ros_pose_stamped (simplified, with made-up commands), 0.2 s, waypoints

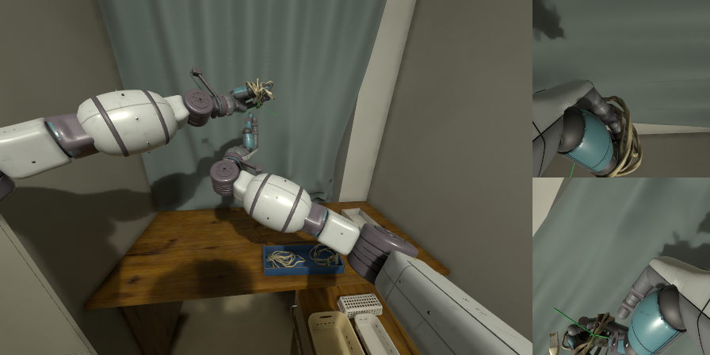R 852 52 712, 41 -12 90, 88 -19 -43, 10, tips 21 37 153, 23 80 155, 8 54 93. L 878 2 811, 9 -93 35, -95 3 32, 0, tips 20 -55 150, 32 -64 154, 6 -63 152. Base. Head 0 23. Camera 179 0 770, 92 0 -39, 0 -100 0
right_pose: {position: {x: 0.8518, y: 0.0522, z: 0.7119}, orientation: {x: -0.124, y: 0.182, z: -0.761, w: 0.611}}
right_gripper: {position: 0.0101}
right_thumb: {thumb_x: 0.0212, thumb_y: 0.0365, thumb_z: 0.1530}
right_index: {index_x: 0.0231, index_y: 0.0799, index_z: 0.1546}
right_middle: {middle_x: 0.0085, middle_y: 0.0542, middle_z: 0.0932}
left_pose: {position: {x: 0.8775, y: 0.0021, z: 0.8114}, orientation: {x: 0.483, y: -0.306, z: 0.502, w: 0.649}}
left_gripper: {position: 0.0000}
left_thumb: {thumb_x: 0.0203, thumb_y: -0.0551, thumb_z: 0.1504}
left_index: {index_x: 0.0319, index_y: -0.0638, index_z: 0.1538}
left_middle: {middle_x: 0.0058, middle_y: -0.0628, middle_z: 0.1525}
base: {forward: 0.0000, left: 0.0000, turn_left: 0.000}
head: {pan: 0.002, tilt: 0.399}

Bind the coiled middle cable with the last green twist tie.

right_pose: {position: {x: 0.8508, y: 0.0522, z: 0.7249}, orientation: {x: -0.129, y: 0.182, z: -0.761, w: 0.609}}
right_gripper: {position: 0.0078}
right_thumb: {thumb_x: 0.0212, thumb_y: 0.0375, thumb_z: 0.1530}
right_index: {index_x: 0.0232, index_y: 0.0799, index_z: 0.1556}
right_middle: {middle_x: 0.0092, middle_y: 0.0541, middle_z: 0.0927}
left_pose: {position: {x: 0.8773, y: 0.0022, z: 0.8115}, orientation: {x: 0.482, y: -0.308, z: 0.505, w: 0.647}}
left_thumb: {thumb_x: 0.0233, thumb_y: -0.0661, thumb_z: 0.1464}
left_index: {index_x: 0.0289, index_y: -0.0538, index_z: 0.1498}
left_middle: {middle_x: 0.0058, middle_y: -0.0608, middle_z: 0.1515}
base: {forward: 0.0000, left: -0.0002, turn_left: 0.000}
